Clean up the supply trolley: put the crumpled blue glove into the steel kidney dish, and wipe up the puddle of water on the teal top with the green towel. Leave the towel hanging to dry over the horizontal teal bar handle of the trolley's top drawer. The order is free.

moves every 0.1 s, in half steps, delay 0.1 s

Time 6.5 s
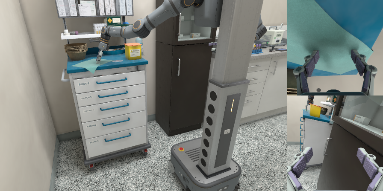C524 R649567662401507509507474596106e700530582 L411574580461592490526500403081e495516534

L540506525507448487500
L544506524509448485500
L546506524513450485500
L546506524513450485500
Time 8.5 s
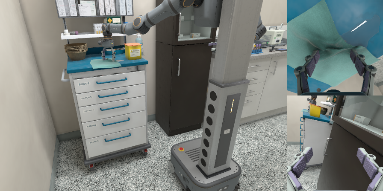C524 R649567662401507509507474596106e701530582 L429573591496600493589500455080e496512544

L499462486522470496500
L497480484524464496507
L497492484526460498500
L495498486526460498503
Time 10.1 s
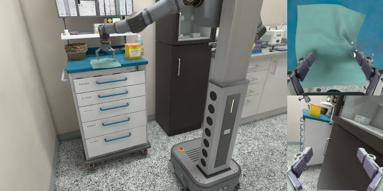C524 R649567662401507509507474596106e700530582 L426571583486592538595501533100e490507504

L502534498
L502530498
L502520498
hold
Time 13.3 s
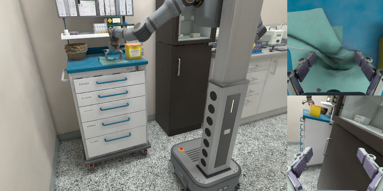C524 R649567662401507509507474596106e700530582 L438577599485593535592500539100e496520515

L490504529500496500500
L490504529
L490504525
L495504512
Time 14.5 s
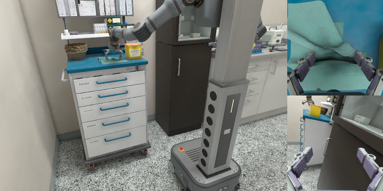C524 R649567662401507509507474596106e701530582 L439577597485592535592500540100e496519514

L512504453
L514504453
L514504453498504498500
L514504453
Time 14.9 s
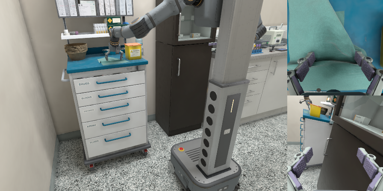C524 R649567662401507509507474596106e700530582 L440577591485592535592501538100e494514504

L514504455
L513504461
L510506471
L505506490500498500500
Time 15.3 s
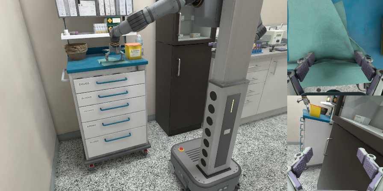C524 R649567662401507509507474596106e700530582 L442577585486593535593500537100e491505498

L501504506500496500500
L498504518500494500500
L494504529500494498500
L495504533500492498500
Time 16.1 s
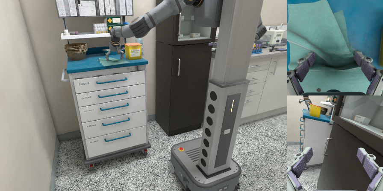C524 R649567662401507509507474596106e700530583 L441577590484593534591500542100e494513503

L493504531500494500500
L490504529500494500500
L492504529500494500500
L490504527500494500500
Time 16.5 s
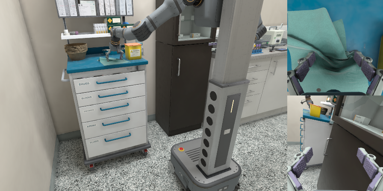C524 R649567662401507509507474596106e700530582 L440577596483593533589501546100e496518510

L490504527500494500500
L490504527500494500500
L490504527502494500500
L490504525502494500500
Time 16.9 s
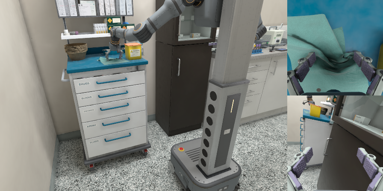C524 R649567662401507509507474596106e700530582 L438577600482593532588501548100e497521516

L490504525500494500500
L490504525500494500500
L490504525
L490504525500496500500
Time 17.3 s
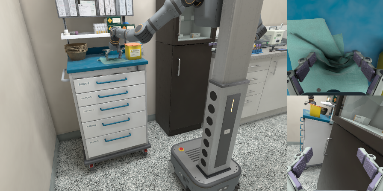C524 R649567662401507509507474596106e700530582 L437577604481593532586500551100e498522522

L492504523500496500500
L493504517500496500500
hold
hold
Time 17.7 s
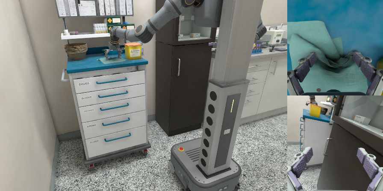C524 R649567662401507509507474596106e700530582 L435577608480593532585501552100e499523527

hold
hold
hold
L503504490
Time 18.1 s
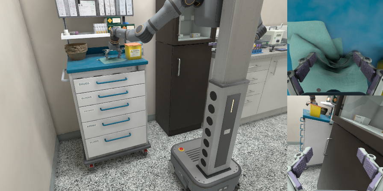C524 R649567662401507509507474596106e701530582 L435577608480593531585501553100e499523528

L506504481500504500500
L510504471
L511504465500506498500
L511504463500506498500
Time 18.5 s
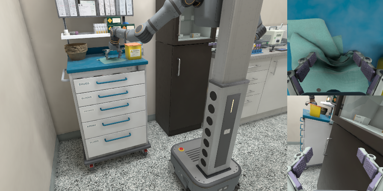C524 R649567662401507509507474596106e700530582 L436577607480593532585501552100e499523525

L511504463500506500500
L511504463500506500500
L513504465500506500500
L513504463498508498500
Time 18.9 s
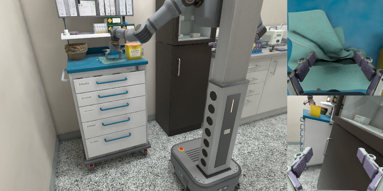C524 R649567662401507509507474596106e701530582 L438577602481592533587500550100e497521518

L513504463
L511504463498508500500
L511504463
L513506463500506500500
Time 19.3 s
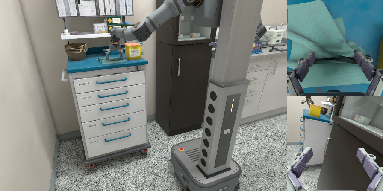C524 R649567662401507509507474596106e700530582 L440577596482593534589500546100e496519511

L513504463500506500500
L513506463500508498500
L513504463498508498500
L511504463
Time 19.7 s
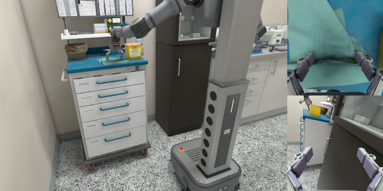C524 R649567662401507509507474596106e700530582 L441577591483592534590500543100e494514504

L511504463498506498500
L505506463498506498500
L499506464498506498500
L489506465496506498500
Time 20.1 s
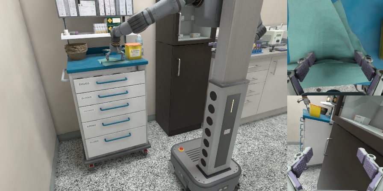C524 R649567662401507509507474596106e700530582 L443577586485593534592500540101e492507498

L481504467494506499500
L473504468494504499500
L471506470492504499500
L469506471492504499500
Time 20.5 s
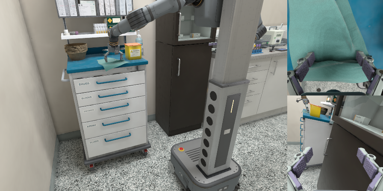C524 R649567662401507509507474596106e700530582 L440577582487594533592499538101e490503497

L473506470492504499500
L477506468492504499500
L483504465492502499500
L491504463492502499500
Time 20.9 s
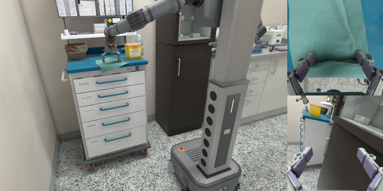C524 R649567662401507509507474596106e700530582 L436577579489595530593499536101e490503498

L497506462492502499500
L503506462492502499500
L507506463492502499500
L509506463492502499500
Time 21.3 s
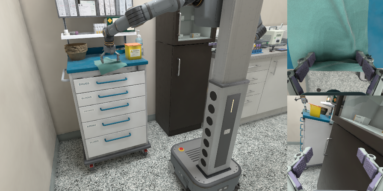C524 R649567662401507509507474596106e700530582 L435577574491596527593499536101e489500497

L509506467492502499500
L508504473
hold
hold
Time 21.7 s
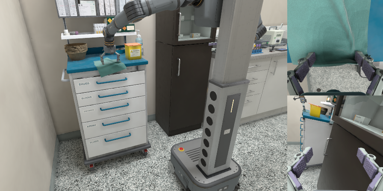C524 R649567662401507509507474596106e700530582 L437577569491597523594500535100e487494495

hold
L501504494500502500500
hold
hold
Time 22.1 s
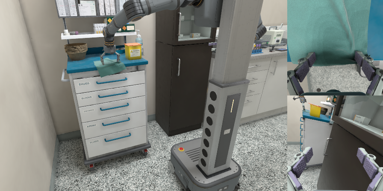C524 R649567662401507509507474596106e700530582 L437577569491597523594500535100e487492495

hold
L502488496496500498500
L500474502492500497500
L492460519
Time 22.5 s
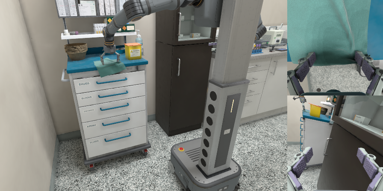C524 R649567662401507509507474596106e700530582 L437577569492597522594500535099e487492495

L483456538498500500500
L473466561506500503500
L472480567510500505500
L480490550
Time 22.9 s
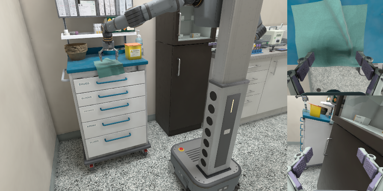C524 R649567662401507509507474596106e701530582 L433571575492597522594500534100e488500499

L490496527506500503500
hold
hold
hold
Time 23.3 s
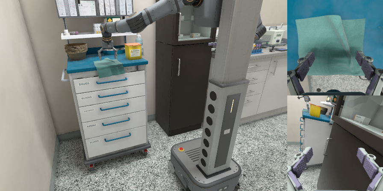C524 R648567662401507509507474596106e701530582 L431570580491596525594500534100e490507505

hold
hold
hold
hold
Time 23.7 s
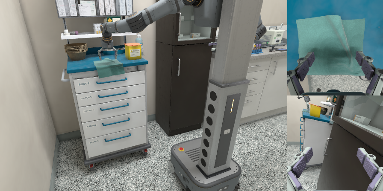C524 R649567662401507509507474596106e701530582 L431570580490596525594500534100e490507505

L495496512504500502500
L488496527508500503500
L478496550512500505500
L471500565514500505500
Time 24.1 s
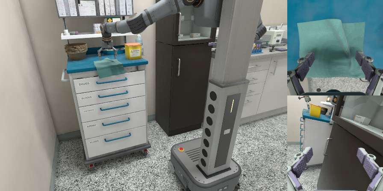C524 R649567662401507509507474596106e701530582 L430570582490596527594500534100e490508506

L473508563514500505500
L480518550512500505500
L490526529
L497528510
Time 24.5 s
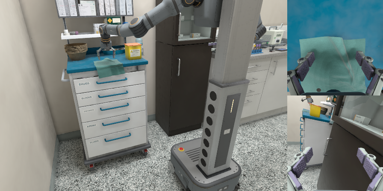C524 R648567662401507509507474596106e701530582 L426571591488593534594499534100e492514516

L500528502
L502526496
L503518490498500500500
L502510482498502500500
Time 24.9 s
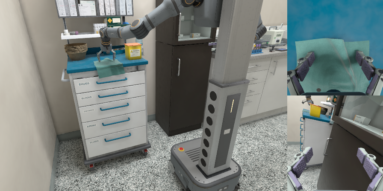C524 R649567662401507509507474596106e701530582 L425576593487593535594500534100e493516519

L504508472496504498500
L503508466496504498500
L503506464494504499500
L503506462494504499500
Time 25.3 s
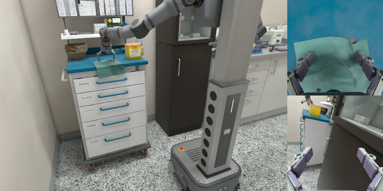C524 R649567662401507509507474596106e701530582 L426576590488593534594500533101e493515517

L503506462494504499500
L503506464494504499500
L503506464494504499500
L505506463494504499500
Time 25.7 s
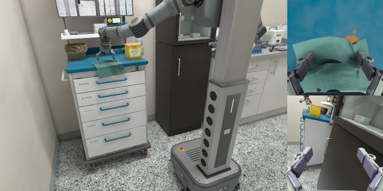C524 R649567662401507509507474596106e700530582 L426577585490594532595500531101e492513513

L505506461494504499500
L507508463494504499500
L507506463494502499500
L507506463494502499500
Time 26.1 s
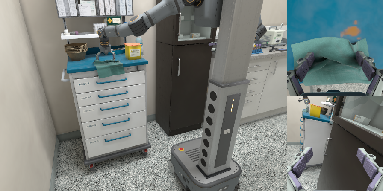C524 R649567662401507509507474596106e700530582 L427577580491595529596500529101e491511509

L507506463494504499500
L509506463494504499500
L509506463494504499500
L509506463494502499500
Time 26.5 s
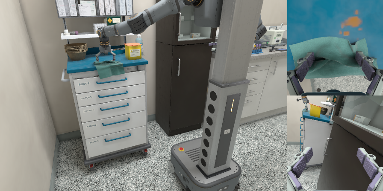C524 R649567662401507509507474596106e700530582 L428577575492596527596500528101e491508505

L509506463494502497500
L509506467
L508506475496502498500
hold
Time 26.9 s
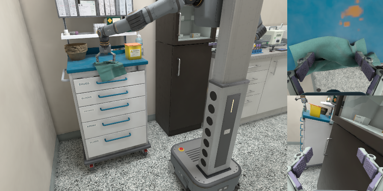C524 R649567662401507509507474596106e700530582 L429577570493597524596500527101e490504501

hold
hold
hold
hold
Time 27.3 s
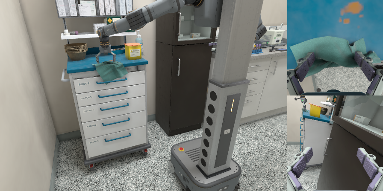C524 R649567662401507509507474596106e700530582 L429577569493597523596501526101e489503500

hold
hold
hold
hold
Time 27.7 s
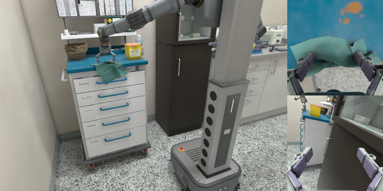C524 R649567662401507509507474596106e700530582 L429577569493597523596501526101e489503500

hold
hold
hold
hold
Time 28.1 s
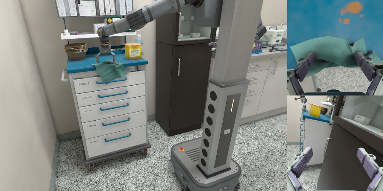C524 R649567662401507509507474596106e700530582 L429577569493597523596501526101e489503500

hold
L499500492500500498490
L497496490500500498490
L501492490500500498490
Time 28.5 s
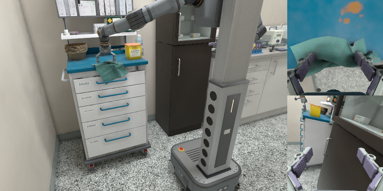C524 R649567662401507509507474596106e700530582 L429577569493597523597500526099e489503500

L503492492500500500490
L503494494500500500490
L499494494500500500490
R500498498 L501496494500500500490
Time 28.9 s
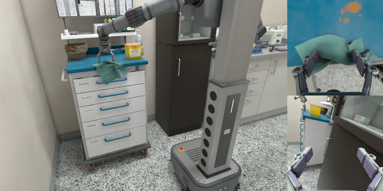C524 R649567662401507509507474596106e700530582 L429575568494597523596500526082e488500499

L504496496500500500490
L502498496500500500490
L500498496500500500490
L500500496500500500490
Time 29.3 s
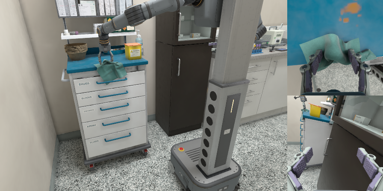C524 R649567662401507509507474596106e700530582 L429574568494597523596500526065e488498498

L504502496500500500490
L502502496500500500490
L500504496500500500490
L500506496500500500490
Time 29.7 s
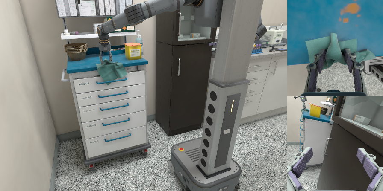C524 R649567662401507509507474596106e700530582 L429573568494597524596500526046e488497498

L502508498500500500490
L504510498500500500490
L504510498500500500490
L502510498500500500490
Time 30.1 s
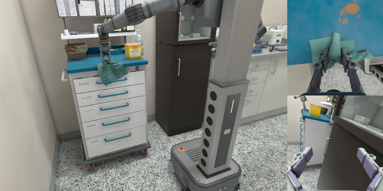C524 R649567662401507509507474596106e700530582 L430573568493597524596500526028e488497498

L500510496498500500490
L500510496498500500490
L500510496500500500492
L500508496500500500494
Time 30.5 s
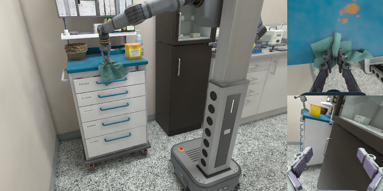C524 R649567662401507509507474596106e700530583 L430573568493597523597500526009e488497498

hold
hold
hold
hold
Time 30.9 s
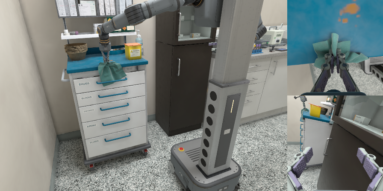C524 R649567662401507509507474596106e700530582 L430573568493597524597500526003e488497498

hold
hold
hold
hold
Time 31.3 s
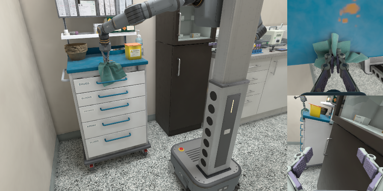C524 R649567662401507509507474596106e700530582 L430573568493597524597500526003e488497498

hold
hold
hold
hold
